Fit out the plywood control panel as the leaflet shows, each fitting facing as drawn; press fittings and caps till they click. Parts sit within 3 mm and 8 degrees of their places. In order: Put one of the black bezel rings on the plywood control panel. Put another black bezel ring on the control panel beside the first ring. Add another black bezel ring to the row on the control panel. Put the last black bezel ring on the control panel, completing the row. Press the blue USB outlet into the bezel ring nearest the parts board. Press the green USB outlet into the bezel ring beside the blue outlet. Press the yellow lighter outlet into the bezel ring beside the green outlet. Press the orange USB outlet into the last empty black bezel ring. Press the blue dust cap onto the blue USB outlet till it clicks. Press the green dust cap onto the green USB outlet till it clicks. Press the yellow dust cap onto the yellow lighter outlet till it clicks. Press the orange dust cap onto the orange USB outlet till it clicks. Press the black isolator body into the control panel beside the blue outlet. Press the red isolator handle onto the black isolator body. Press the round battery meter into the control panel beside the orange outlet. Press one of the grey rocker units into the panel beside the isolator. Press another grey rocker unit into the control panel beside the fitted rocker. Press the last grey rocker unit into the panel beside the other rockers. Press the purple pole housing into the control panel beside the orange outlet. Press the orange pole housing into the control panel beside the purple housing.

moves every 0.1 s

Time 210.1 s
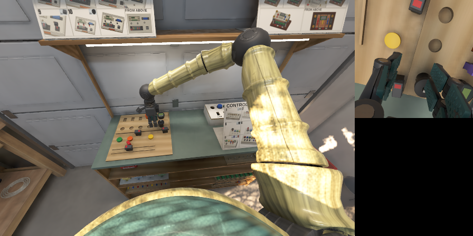C545 R456645389501600501490499600051e557529363 E490544

R450506481e455507503
R450505481e455507501
R450507481
R450507481
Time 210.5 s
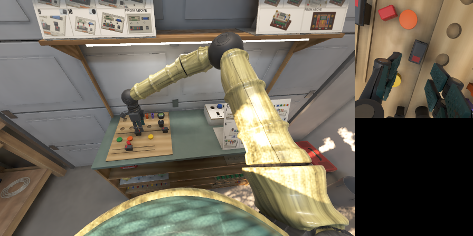C545 R434648381501600500490500600051e537532364 E490544

R450507481500499500500e455512497
R450508480
R452511482500500501500
R455510483e460514493
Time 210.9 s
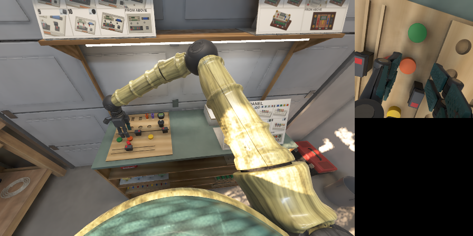C545 R412652373501600500490500599051e517536361 E490544

R464511486
R477511491
R489508496
hold
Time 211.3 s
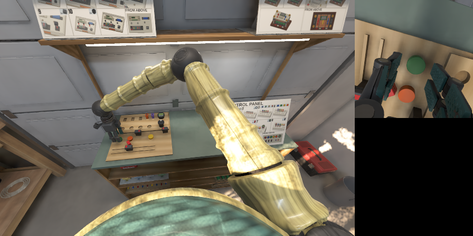C545 R401656369501600500490500599051e506541360 E490544

hold
hold
hold
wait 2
R501500500
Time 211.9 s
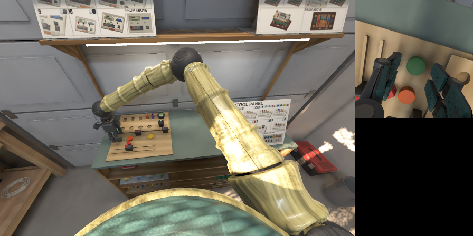C545 R401656369500600500490500599051e506541360 E490544

hold
hold
R500501500
R498508502
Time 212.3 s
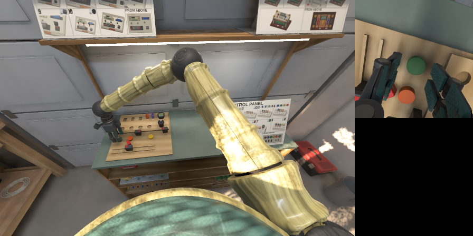C545 R401657369500600501490499599051e506541360 E490544

R497516503
R497517501
R499512501e498510502
R501506500
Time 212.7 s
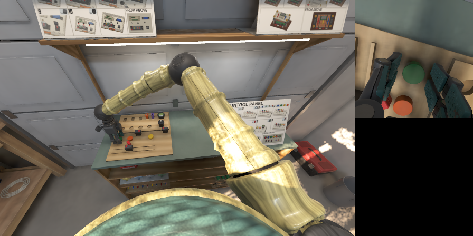C545 R400663370500600500490500599051e504546360 E490544

R501502500
hold
R500500500499500500472
hold
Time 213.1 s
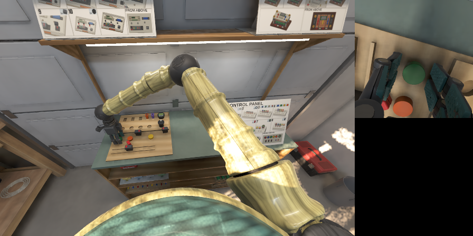C545 R400663370500600500490500599051e505546361 E490544

hold
hold
R499498499
R500495499
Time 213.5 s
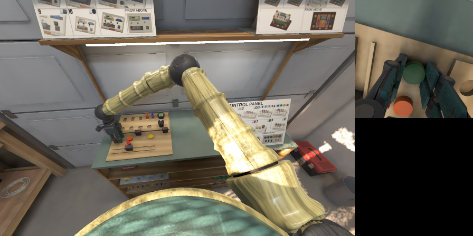C545 R400663369500600500490500599033e505546360 E490544

R501490500
R506484502
R513480505
R527478510e528483505
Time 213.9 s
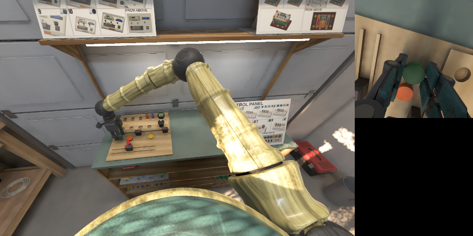C545 R405656371500600500490500599033e508541360 E490544

R540478514e540481507
R548480517500500500500e546482507
R550484517e547484506
R551487517e548487505
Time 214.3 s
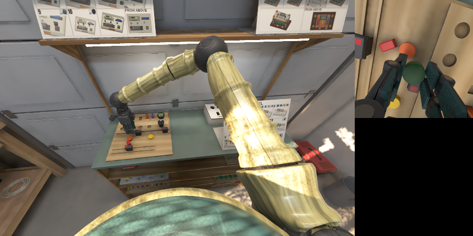C545 R425648378499600500490500599033e527534363 E490544

R551489518e548488503
R553491519e548491501
R553491519e548491499
R552492518e547493498
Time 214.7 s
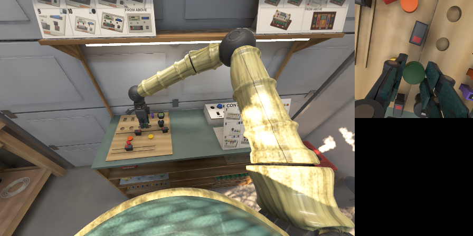C545 R445644385499600500490500599033e548529363 E490544

R552492518e547494497
R552493518e546495495
R552493519e546497494
R552495518e545498492
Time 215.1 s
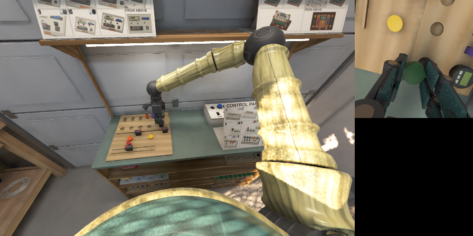C545 R470641393500600500490500599033e569527361 E490544

R552495519e544499491
R551495518e544501490
R552495518e543501488
R553496518e542502487
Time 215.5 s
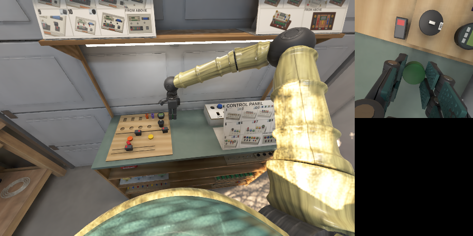C545 R493639401500600500490500599033e589527357 E490544

R552495519e540503486
R552495519e538504486
R552497518e537505485
R552497518e535507485
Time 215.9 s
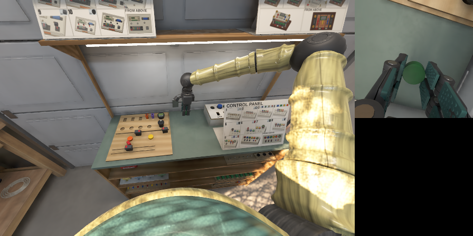C545 R516638409500600499490500599033e606529350 E490544

R552497518e534507484
R551497518e532507484
R551497519e530507484
R552498519e528507484
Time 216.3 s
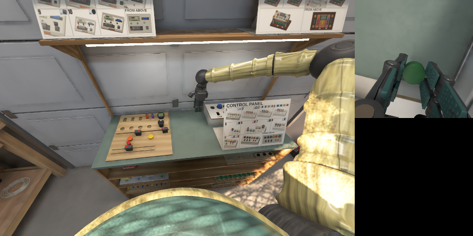C545 R539636416500600499490501599033e620533343 E490544

R552499518e526507484
R552499518e524509485
R551499518501500499500e522509486
R552499518e520509487
